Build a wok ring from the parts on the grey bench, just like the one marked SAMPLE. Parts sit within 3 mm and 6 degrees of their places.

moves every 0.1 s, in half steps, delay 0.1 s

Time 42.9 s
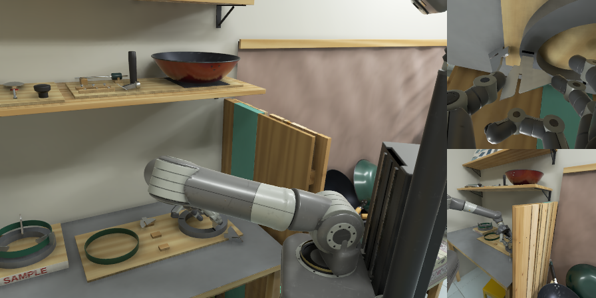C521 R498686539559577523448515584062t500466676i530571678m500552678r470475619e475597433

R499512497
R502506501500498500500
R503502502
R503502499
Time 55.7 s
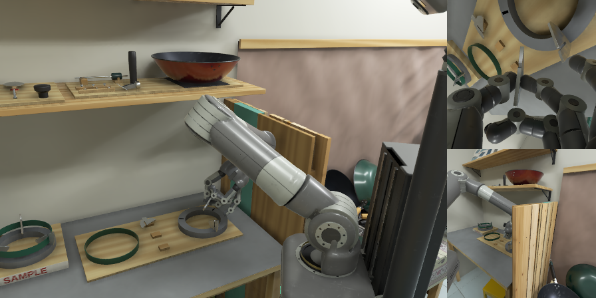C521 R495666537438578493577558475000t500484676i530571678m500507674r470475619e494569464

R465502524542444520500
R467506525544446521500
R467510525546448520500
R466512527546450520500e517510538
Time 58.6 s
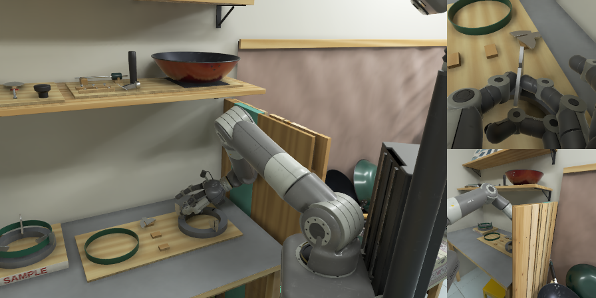C521 R470689558416552482483507598000t500484676i530571678m500507674r470475619e512585501

hold
hold
R501502498499500502500
R501506498
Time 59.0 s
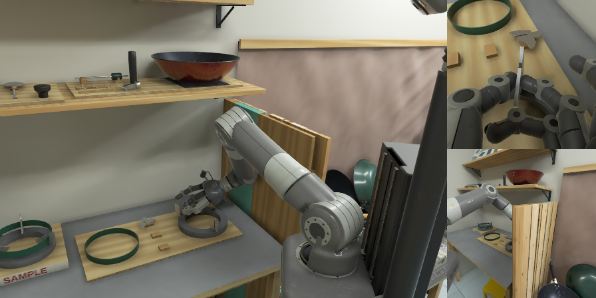C521 R470689558416552482484507598000t500484676i530571678m500507674r470475619e512585501

R500510500
R500512500
R500512500502502501500
R500510500
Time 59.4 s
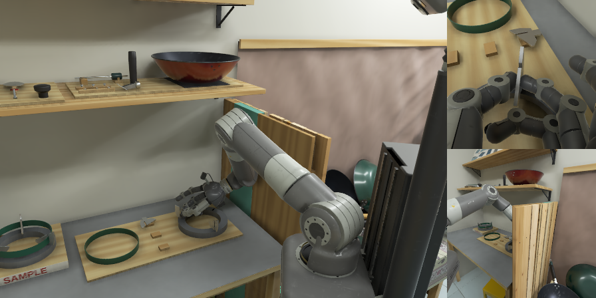C521 R470692558416551482483507598000t500484676i530571678m500507674r470475619e512587502

R499508497500500500500
R501506498
hold
R500500500
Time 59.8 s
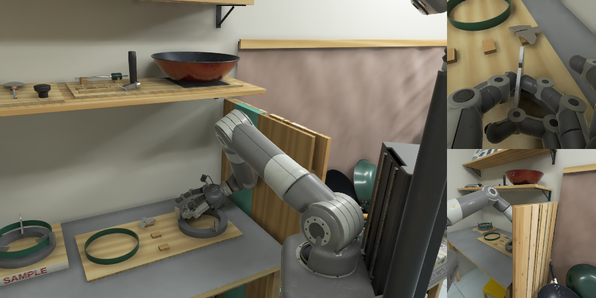C521 R470693558416551483484506598000t500484676i530571678m500507674r470475619e512588502

hold
hold
Rt500487500m500512503
Rt500488498m500509501
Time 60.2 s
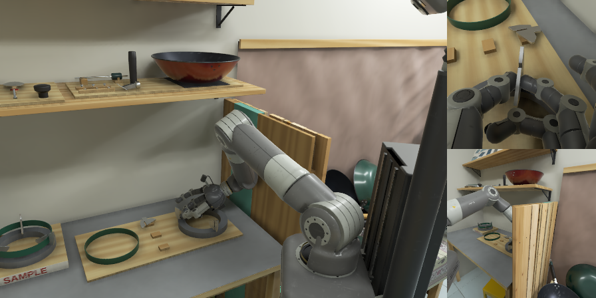C521 R470694558416551483484507598000t500484676i530571678m500507674r470475619e512588502

Rt500491496m500516506
Rt500486499m500516505
Rt500488501m500516504
Rt500491502m500516503
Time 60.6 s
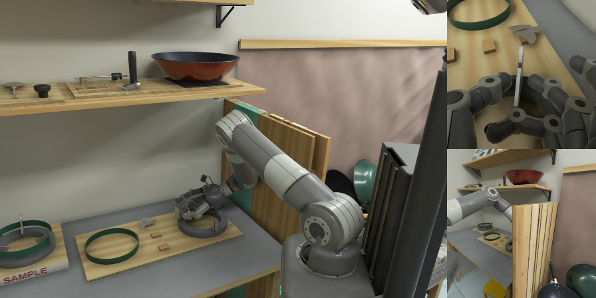C521 R470694558416551483484506599021t500475674i530571678m500519678r470475619e512588502

Rt500497501m500515502
Rm500515501
Rm500513500
Rm500512499
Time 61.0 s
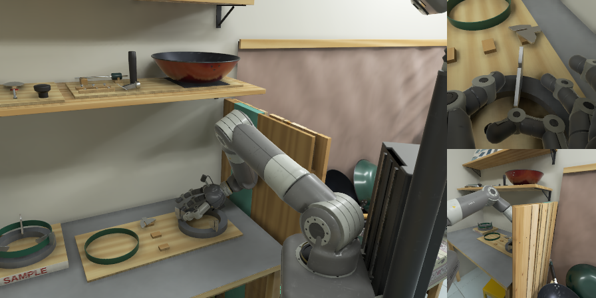C521 R470694558416551483484507598052t500465675i530571678m500540682r470475619e512588502

Rm500512499
Rm500512498
R500498500m500512498
R497486498500502500500m500511498
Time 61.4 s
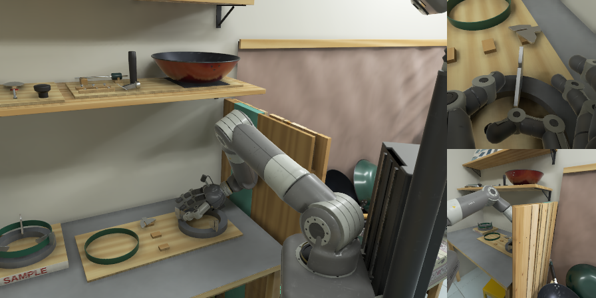C521 R470694558416551483484507598064t500465675i530571678m500553681r470475619e512588502

R490468497499508497500m500508498
R474452492499520490500e464450442
R458444489499532486500e446438409
R445450484499540486500e440438389
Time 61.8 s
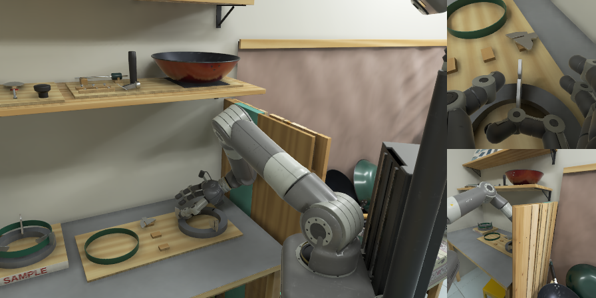C521 R468689558416553487489507599076t500465675i530571678m500565679r470475619e509581496

R441460482499546486500
R440474484499550486500
R438486483501552487500
R437496485503552490500
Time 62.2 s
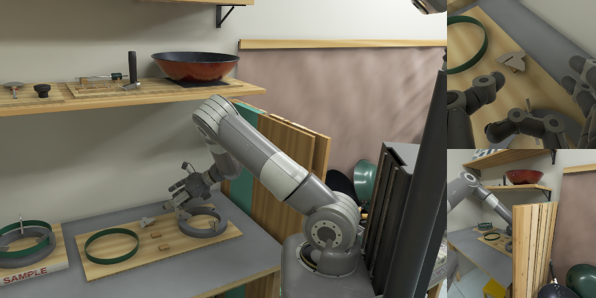C521 R455679555423563515526508596078t500465675i530571678m500566678r470475619e496570471

R437506485504552493500
R437518485506552494500
R440530484507552495500
R446542485506548497500
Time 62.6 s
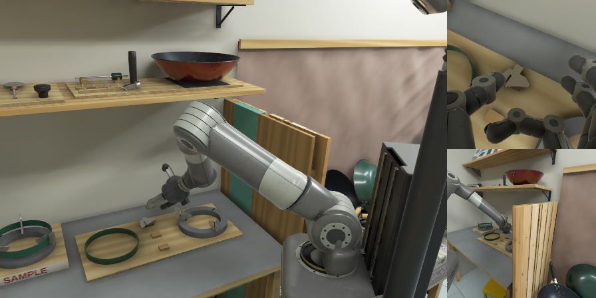C521 R441680552438566543560505580078t500465675i530571678m500566678r470475619e487571447

R454550487507540500500
R471546490504526500500
R485534494503512499500
R497518498503504499500
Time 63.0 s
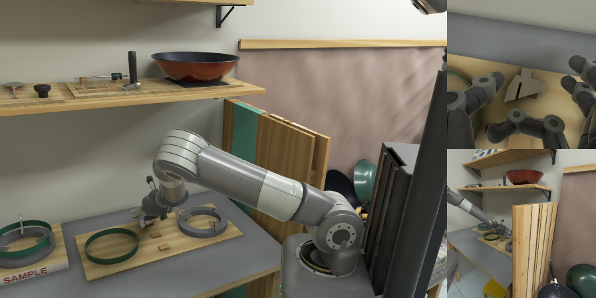C521 R432690550454565560580502560078t500465675i530571678m500566678r470475619e480583433

hold
hold
hold
hold
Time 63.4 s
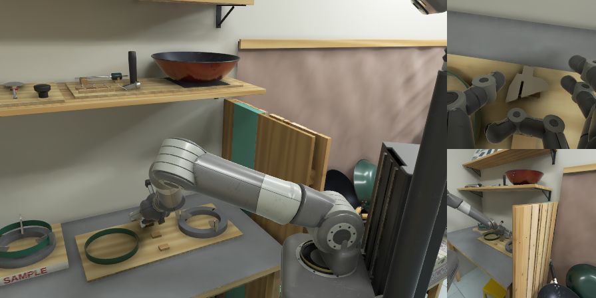C521 R431692549455564562581501558078t500465675i530571678m500566678r470475619e478586431

R499510502
R499522502
R500530500
R500530500
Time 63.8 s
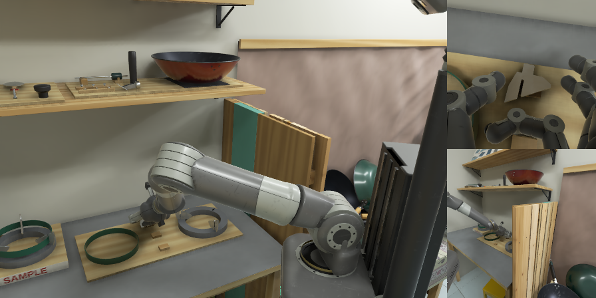C521 R431695550455565562581501558078t500465675i530571678m500566678r470475619e478588431

R500524500501500503500
R500518500
R500512500
R500506500
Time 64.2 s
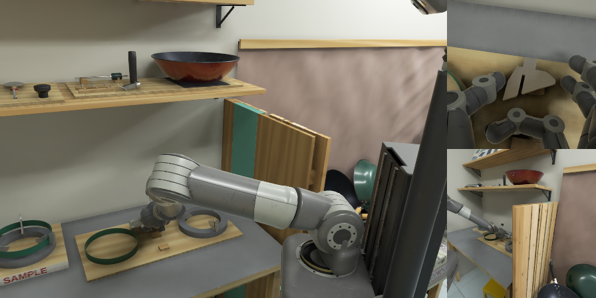C521 R431700550454564562581502558078t500465675i530571678m500566678r470475619e476595430

hold
hold
Rm500488500
Rm500483501
Rm500483501
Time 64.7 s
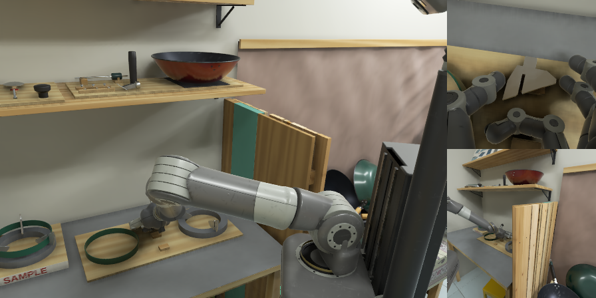C521 R431701550454564562581502558076t500465675i530571678m500564678r470475619e475596430

Rm500483499
Rt500500501m500483499
Rt500502501m500483499
Rt500505500m500483498
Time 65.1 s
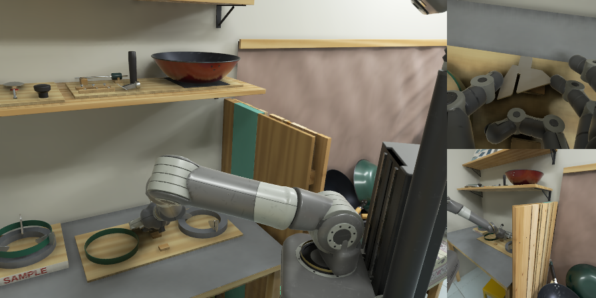C521 R431701550454564562581501558064t500462676i530571678m500549679r470475619e475596430

Rt500510499m500483498
Rt500514497
Rt500518495m500483498
hold
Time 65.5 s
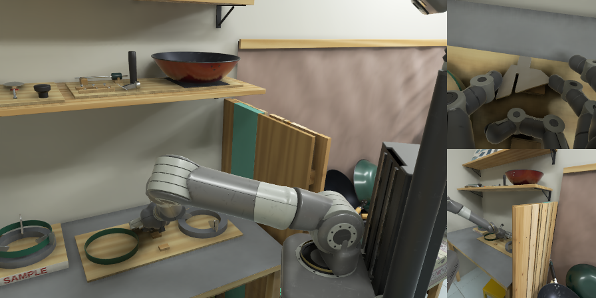C521 R431701550454564562581502558063t500462677i530571678m500548679r470475619e475595430

hold
R502496501
R502490501t500502500m500490499
R501480503499500502500t500503500m500485498
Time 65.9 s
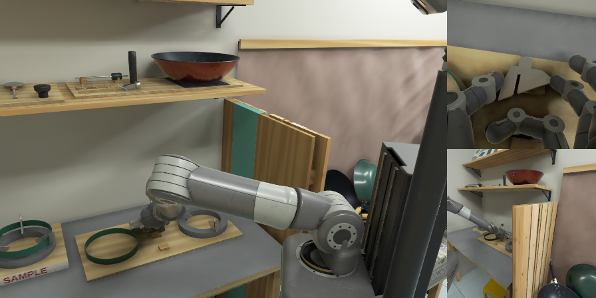C521 R431700549454564562581501558062t500464676i530571678m500550679r470475619e475595430

R502468504496500502500t500504500m500483498
R511440513490506513500t500507499
R520416525483512525500t500511498m500483498
R533412535474516533500t500514497
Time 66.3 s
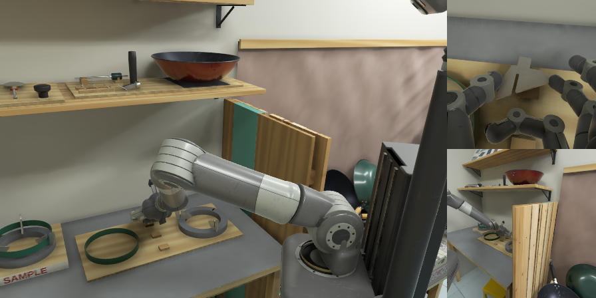C521 R433690552452564560583510555063t500461677i530571678m500548679r470475619e478587433

R541422540465520540500
R547434543460526541500
R551446539455528541500
R553458535455532538500
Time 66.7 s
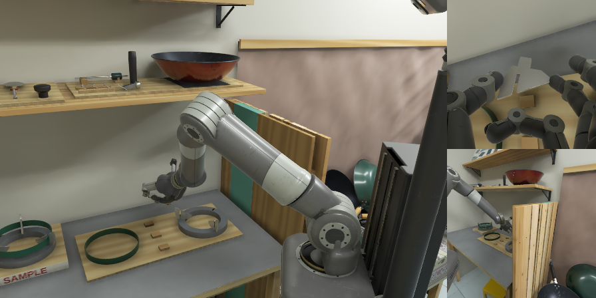C521 R440675559444563554583542536063t500463677i530571678m500549679r470475619e492564451

R557468533454534536500
R557476529452536535500
R558484527451540532500
R559490525451542529500
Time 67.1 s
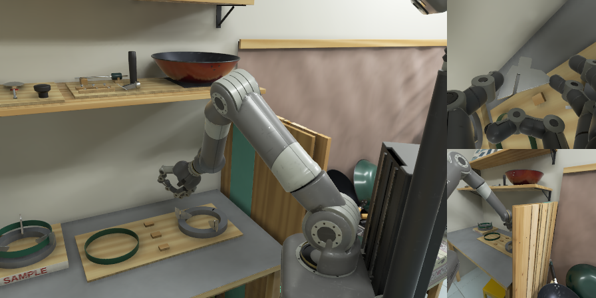C521 R454668567439564547568573489063t500463676i530571678m500549679r470475619e509553467

R561496522452542528500
R562500520454544524500
R562506517454548524500
R561512514456550523500
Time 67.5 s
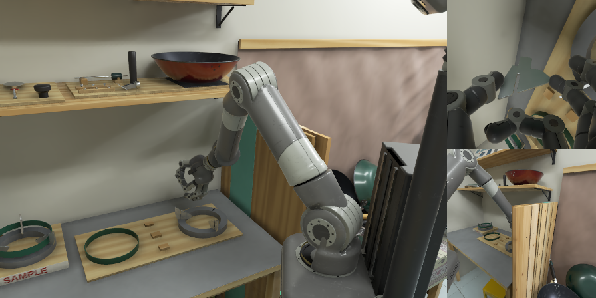C521 R468667572441568543540571443063t500463676i530571678m500549679r470475619e521548475

R562516513457550522500
R563520511458550520500
R564524509461552519500
R563530507461554519500
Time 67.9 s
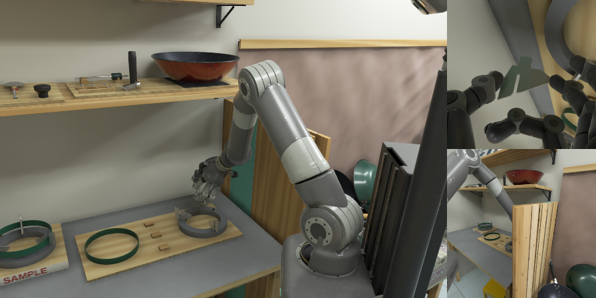C521 R482671575446573543501551414063t500463676i530571678m500549679r470475619e527547479

R560536505462552517500
R556544503469548514500
R548546500475542511500
R532538500484528507500
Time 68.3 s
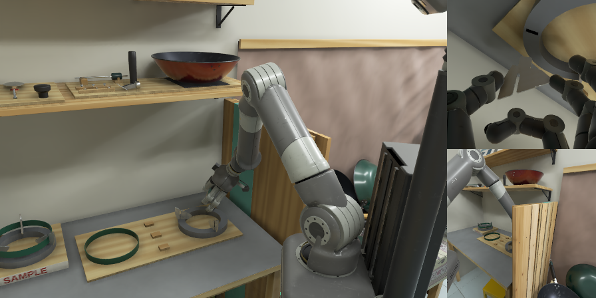C521 R494679576452577542465527410063t500463676i530571678m500549679r470475619e528549483

R516528500491512504500
R505516499497504501500
R501506498500502500500
hold
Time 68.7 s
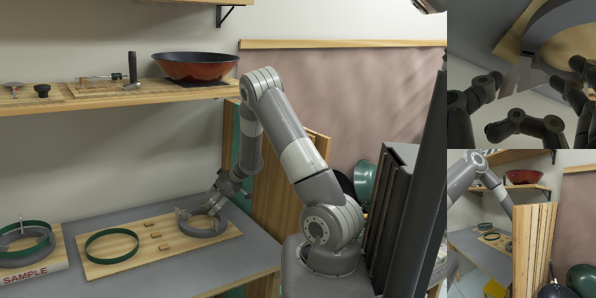C521 R498686576455579542452518414063t500463676i530571678m500549679r470475619e528552487

R500500500
hold
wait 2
R503504499497500501500
R505508499496500500500
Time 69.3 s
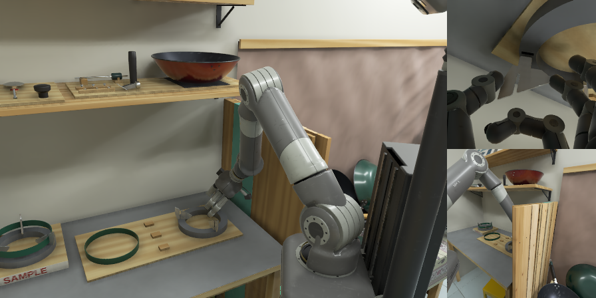C521 R498686576455579542452518414063t500463676i530571678m500549679r470475619e527553487

R503508499496500500500
R497504501
R497502501
R497502501
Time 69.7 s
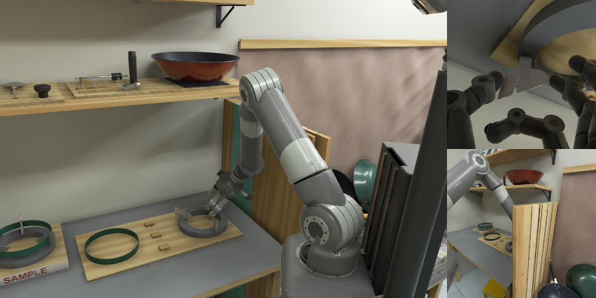C521 R499688576455580540451516414063t500463676i530571678m500549679r470475619e528554488

R497502501
hold
hold
hold
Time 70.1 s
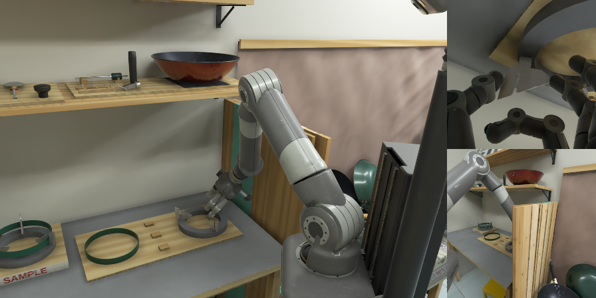C521 R498688576455580540452516414063t500463676i530571678m500549679r470475619e527554488

R501502498501500503500
R503504499502500504500
R503506499502500504500
R504508498502500504500
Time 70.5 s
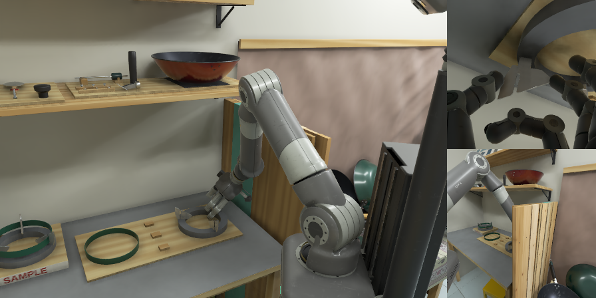C521 R499689576454579540451516414063t500463676i530571678m500549679r470475619e527555489

R502512497502500504500
R504514498502500504500
R501512498
R500508500
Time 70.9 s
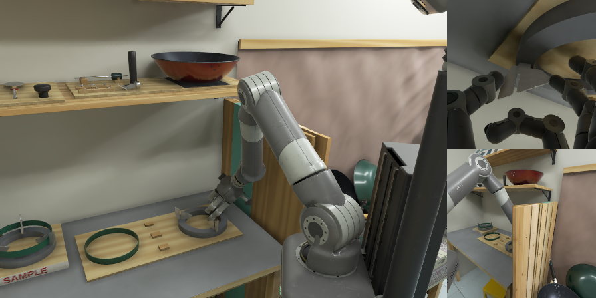C521 R499691575452577542451516414063t500463676i530571678m500549679r470475619e527557491

R500504500
hold
hold
Rt500475500m500517499
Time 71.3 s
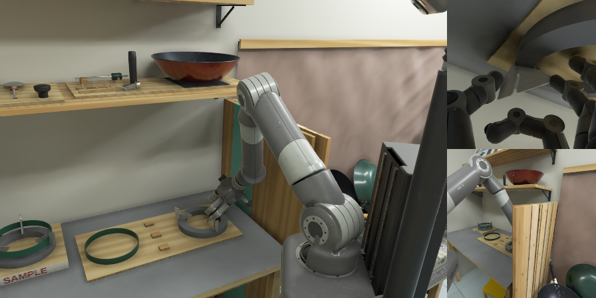C521 R499692575451577542451516414063t500463676i530571678m500549679r470475619e526557491

Rt500473500
Rt500474500m500517499
Rt500476497m500515499
Rt500490499m500509500
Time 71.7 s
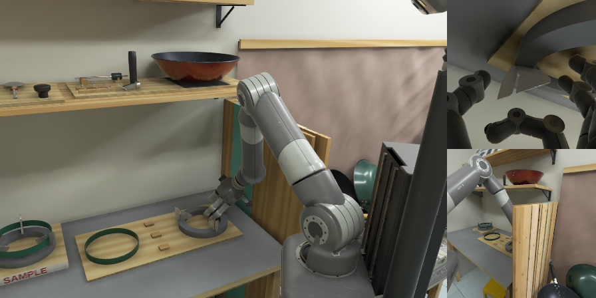C521 R499692575452577542451516414099t500442677i530571678m500564678r470475619e526557491

Rt500497499
Rt500503500m500501500
hold
Rt500503500
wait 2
R506486494503496499500
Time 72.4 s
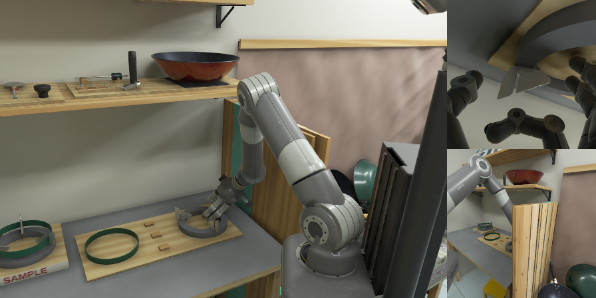C521 R499692575452577542451516414114t500435676i530571678m500573678r470475619e526557491

R508468486505490496500
R500452477513476489500
R485442466522460482500
R468446463526452478500e515458453
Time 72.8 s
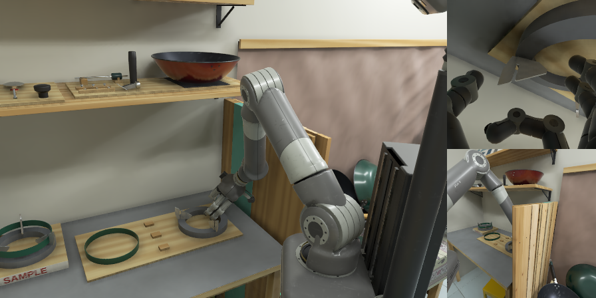C521 R500686572451576541460523411114t500435676i530571678m500573678r470475619e529552487

R458456462528448475500
R450466462528446475500
R445472464530446476500
R440476463529446478500
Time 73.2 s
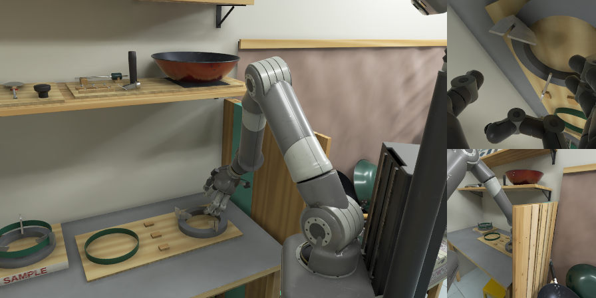C521 R491676564449577538503546411114t500435676i530571678m500573678r470475619e530544477

R437480461531446479500
R437484461531448479500
R434488462530448480500
R434490462530446480500
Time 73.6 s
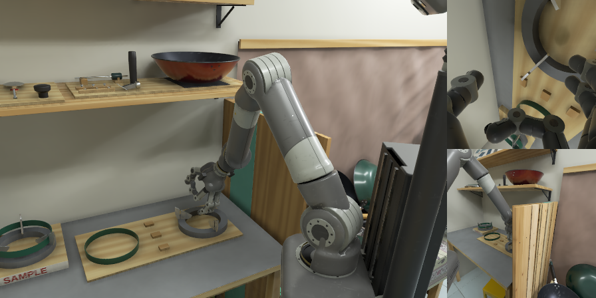C521 R477671555447577535546561435114t500435676i530571678m500573678r470475619e528541470

R432492461532448481500
R431496460532448481500
R429500459531448483500
R431502460532448484500
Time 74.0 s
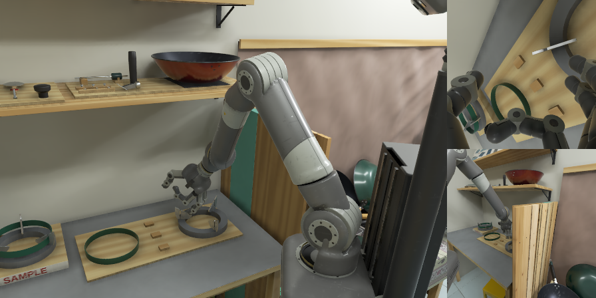C521 R462670546445577531574563476114t500435676i530571678m500573678r470475619e524541465

R431504460532448484500
R429506459532448484500
R429510459532450484500
R427514458531450486500
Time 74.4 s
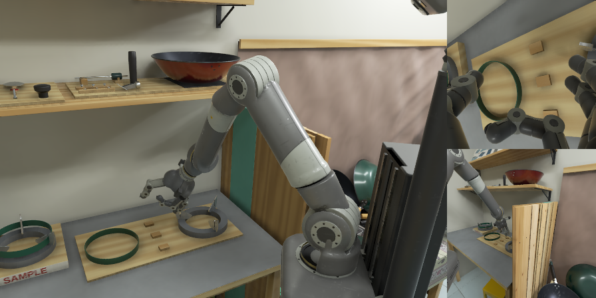C521 R446671537443577528582552524114t500435676i530571678m500573678r470475619e518543461

R426516457533450487500
R428520456533450487500
R428524456532452489500
R428530456532452489500
